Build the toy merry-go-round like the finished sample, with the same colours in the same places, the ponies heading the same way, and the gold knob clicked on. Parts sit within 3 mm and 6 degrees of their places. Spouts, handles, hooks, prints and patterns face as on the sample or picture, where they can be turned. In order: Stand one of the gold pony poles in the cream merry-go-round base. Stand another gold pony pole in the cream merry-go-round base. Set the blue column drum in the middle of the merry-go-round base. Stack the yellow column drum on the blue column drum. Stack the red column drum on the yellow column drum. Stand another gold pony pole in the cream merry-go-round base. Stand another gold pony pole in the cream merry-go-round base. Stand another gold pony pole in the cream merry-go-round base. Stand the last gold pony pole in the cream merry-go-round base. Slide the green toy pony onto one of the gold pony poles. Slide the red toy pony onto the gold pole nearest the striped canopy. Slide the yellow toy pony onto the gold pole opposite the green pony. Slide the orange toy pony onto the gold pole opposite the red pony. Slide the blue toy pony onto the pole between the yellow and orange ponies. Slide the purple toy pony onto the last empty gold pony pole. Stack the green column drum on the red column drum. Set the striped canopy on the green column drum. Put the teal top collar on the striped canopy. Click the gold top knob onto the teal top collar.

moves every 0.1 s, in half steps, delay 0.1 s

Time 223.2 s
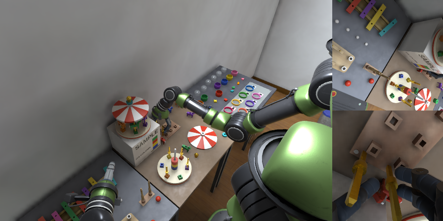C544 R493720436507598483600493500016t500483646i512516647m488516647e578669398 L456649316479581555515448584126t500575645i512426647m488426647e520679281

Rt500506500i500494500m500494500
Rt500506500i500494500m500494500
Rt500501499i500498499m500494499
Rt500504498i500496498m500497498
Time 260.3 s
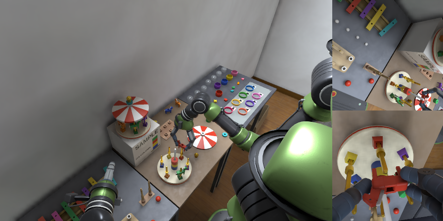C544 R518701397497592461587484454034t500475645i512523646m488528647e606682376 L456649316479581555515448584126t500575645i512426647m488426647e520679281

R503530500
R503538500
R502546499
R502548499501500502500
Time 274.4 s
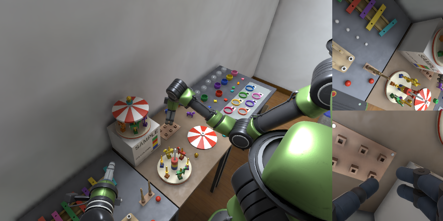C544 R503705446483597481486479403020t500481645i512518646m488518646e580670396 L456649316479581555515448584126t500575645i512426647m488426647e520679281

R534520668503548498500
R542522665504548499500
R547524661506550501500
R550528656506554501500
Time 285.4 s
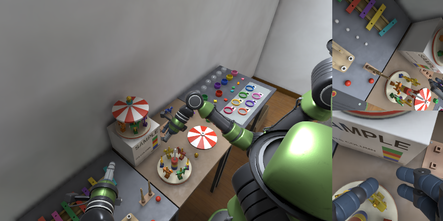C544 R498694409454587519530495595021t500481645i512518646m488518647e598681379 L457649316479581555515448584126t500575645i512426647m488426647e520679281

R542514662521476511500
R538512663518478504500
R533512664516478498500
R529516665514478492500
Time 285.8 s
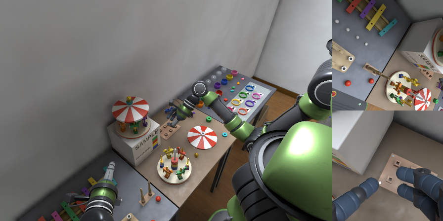C544 R504696434446581521518486597021t500481645i512518646m488518647e600680386 L456649316479581555515448584126t500575645i512426647m488426647e520679281

R522522662513478487500
R512530653511480484500
R502534640509482483500
R494540619509484483500
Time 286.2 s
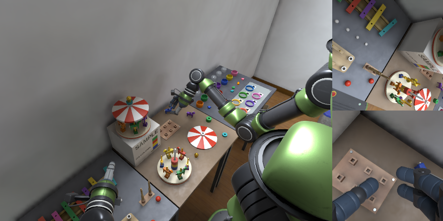C544 R507700459448583520505479598021t500481645i512518646m488518647e592674400 L457649317479581555515448584126t500575645i512426647m488426647e520679281

R488542603507484482500
R484546583505486484500
R481546570505486484500
R482546555503488485500
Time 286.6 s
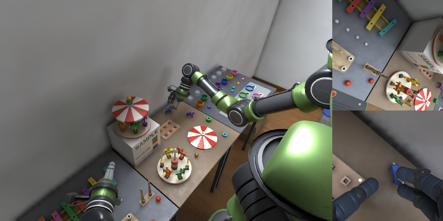C544 R505708476454587518494476597021t500481645i512518646m488518647e584664414 L457649317479581554515448584126t500575645i512426647m488426647e520679281

R482544542505488486500
R488536527503490488500
R492528516503492490500
R498516507
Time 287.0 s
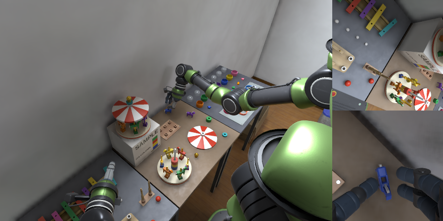C544 R502715483460590517485475596021t500481645i512518646m488518647e576653423 L457649317479581554515448584126t500575645i512426647m488426647e520679281

R500508500500498497500
R502502499
hold
hold
hold
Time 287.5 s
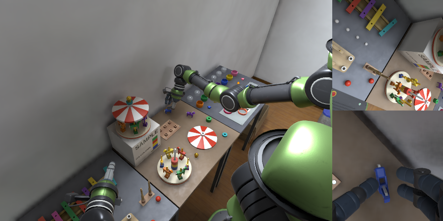C544 R502716483461591517484476596021t500481645i512518646m488518647e575651424 L457649317479581554515448584126t500575645i512426647m488426647e520679281

R502510499
R500522497
R500534497
R499540498500498500500
R502538499
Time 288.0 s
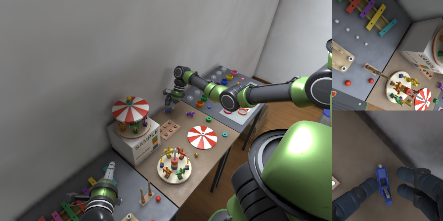C544 R502719483461591517484476596021t500481645i512518646m488518647e575651424 L457649317479581554515448584126t500575645i512426647m488426647e520679281

R502532499
R503524498
R502516499
R502510499
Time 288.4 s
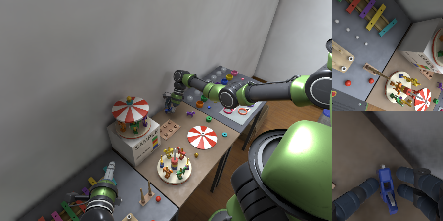C544 R501726483461591516483476596021t500481645i512518646m488518647e573648426 L457649317479581554515448584126t500575645i512426647m488426647e520679281

hold
hold
Rt500504500i500497501m500495500
Rt500505500i500496501m500494500
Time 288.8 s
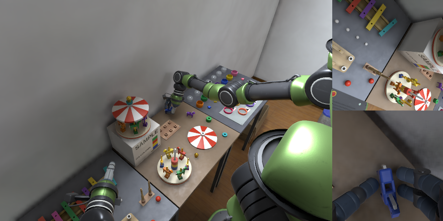C544 R501727483461591516483476596021t500481645i512518646m488518647e573647427 L457649317479581554515448584126t500575645i512426647m488426647e520679281

Rt500505500i500496500
Rt500505500i500494500m500494500
Rt500500499i500494500m500499500
Rt500503499i500497499m500496499
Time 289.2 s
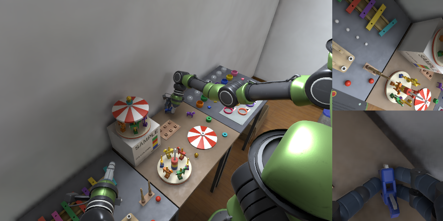C544 R501727483461591516483476596012t500485646i512515647m488513648e573647427 L457649317479581554515448584126t500575645i512426647m488426647e520679281

Rt500508496i500494497m500493497
Rt500514495i500492496m500490496
Rt500514494i500491496m500490495
hold
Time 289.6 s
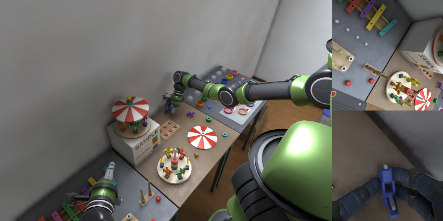C544 R501727483461591516483476596010t500485645i512513647m488512647e573647427 L457649317479581554515448584126t500575645i512426647m488426647e520679281

Rm500490496
hold
hold
R502494499 L502496499
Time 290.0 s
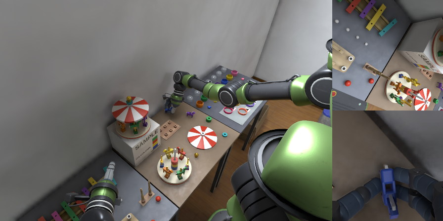C544 R501727483461591516483476596010t500486645i512513646m488512647e573647427 L457649317479581554515448584126t500575645i512426647m488426647e520679281

R502488499e497486502 L502490499e498492501
R503478498e497474502 L502480499e498480501
R503466498e497460502 L502466499e501468502
R503454498e497448502 L504454499e501454502
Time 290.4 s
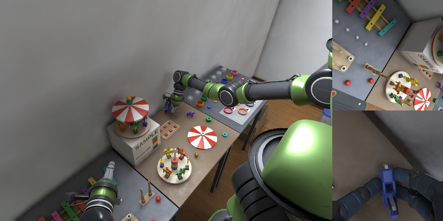C544 R501725483461591516483476596010t500486645i512513646m488512647e573646427 L456648317479581554515448584126t500575645i512426647m488426647e520678280

R503442498e498444501 L504442499e497446500
R503430498e500444500 L504432499e492440499
R503426498e502444499 L502428499e489438499
R503430498e498440501 L502432499e492438499
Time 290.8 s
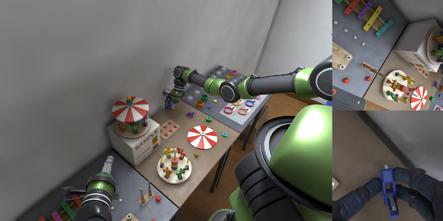C544 R501717483461591516483476596010t500486645i512513646m488512647e573639426 L457640317479581554515448584126t500575645i512426647m488426647e519671280

R502436499e497436502 L502438499e496440501
R503438500e495436504 L503440500e498442501
R503438500e497436502 L503440500e498442501
R503440500e496436505 L503442500e501442502
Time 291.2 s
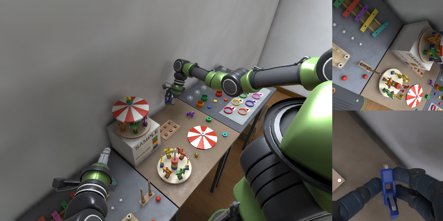C544 R501706483461591516483476596010t500486645i512513646m488512647e573628426 L457628317479581554515448584126t500575645i512426647m488426647e518659280

R503440498e497436502 L503440498e498442501
R503440498e497436502 L503440498e498442501
R503440498e497436502 L503442498e500442500
R503440498e497436502 L502442499e498442501
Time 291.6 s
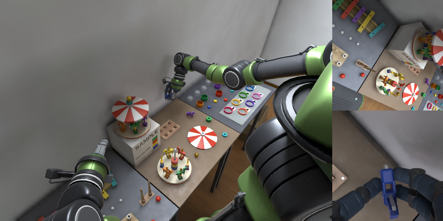C544 R501697483461591516483476596010t500486645i512513646m488512647e574619426 L457619317479581554515448584126t500575645i512426647m488426647e518650280

R502440499e497436502 L502440499e498442501
R502442499e495436504 L503442500e498442501
R502442499e495436504 L503442500e498444501
R503442498e495438504 L503444500e501444502
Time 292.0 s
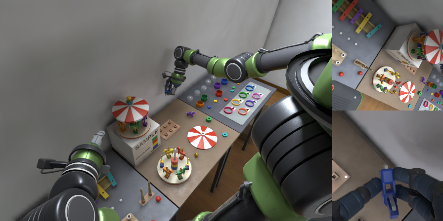C544 R501688483461591516483476596010t500486645i512513646m488512647e573610426 L457610317479581554515448584126t500575645i512426647m488426647e518641280

R503440498e497438502 L502442499e498442501
R503440498e497436502 L503442498e498442501
R503442498e495436504 L503442498e500442500
R503440498e495436504 L503442498e498442501
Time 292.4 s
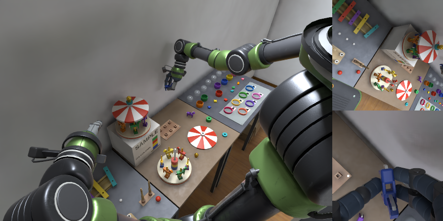C544 R501679483461591516483476596010t500486645i512513646m488512647e573601426 L456601317479581554515448584126t500575645i512426647m488426647e519632280

R503440498e495436504 L503442500e498442501
R503444498e495434506 L503446500e502444503
R503454498e492428509 L503454500e510446503
R504464499e493440508 L503466498e510458503
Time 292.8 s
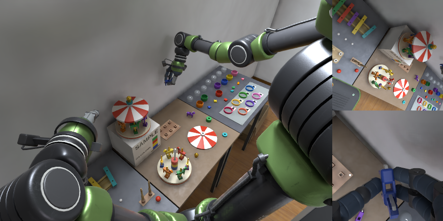C544 R501670483461591516483476596010t500486645i512513646m488512647e573591426 L457593317479581554515448584126t500575645i512426647m488426647e519623280

L503478498
hold
hold
R502496499
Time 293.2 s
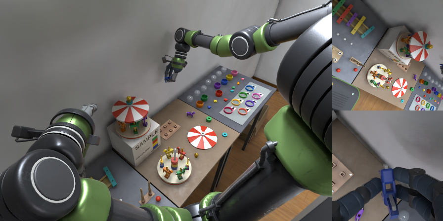C544 R501667483461591516483476596010t500486645i512513646m488512647e573587427 L457590316479581555515448584126t500575645i512426647m488426647e520620281

hold
hold
hold
R504488495
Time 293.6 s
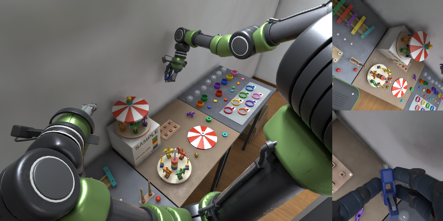C544 R501667483461591516483476596010t500486645i512513646m488512647e573587427 L457589316479581554515448584126t500575645i512426647m488426647e520620280

R504480495
R504470495501496504500
R505462496505488509500
R507450492509470521500
